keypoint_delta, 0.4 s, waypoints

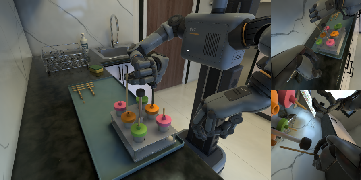R -30 189 413, -88 1 -48, 45 -31 -84, 0, tips 16 38 107, 24 52 109, 6 45 65, -13 42 58. L 181 269 276, 0 100 1, 99 0 -12, 30, tips 16 -23 124, 26 -70 124, 6 -70 124, -13 -40 66. Base. Camera 428, -1 48 88, 100 2 0

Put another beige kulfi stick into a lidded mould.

R504510500t501502499i500498498m500500500r500499501 L500500500504499499495499500t500501500i500500500m500500500r500500500 B500500500
